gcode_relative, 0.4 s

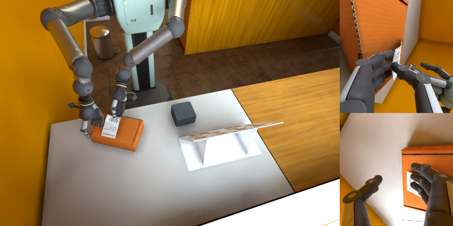R 714 -396 933, 27 -16 -95, -82 48 -31, 59, tips 0 -39 144, 23 38 147, 0 38 146, -23 38 146. L 646 -288 904, 73 -43 -53, 46 -28 85, 0, tips 0 -2 139, 23 -13 147, 0 -13 144, -23 -13 147. Base. Camera 1231 -203 1713, -53 20 -82, 31 95 4

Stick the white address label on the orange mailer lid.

T1 G91 G1 X25.8 Y35.8 Z-25.9 A0.0 B0.0 C0.0 S59.4
T2 G91 G1 X-0.2 Y-0.2 Z-4.1
